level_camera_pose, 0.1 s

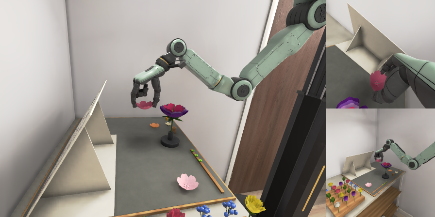R -60 191 638, -1 100 0, -94 -1 -34, 41, tips 19 15 149, 20 97 150, 8 53 83, -13 49 73. Base. Camera 391, 3 31 95, 100 -9 0
R485548410499600500406499466041t500500500i500500500m500500500r500500500 B500500500

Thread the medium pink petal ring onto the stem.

R495542412500600500405500469026t500503500i500497500r500500501
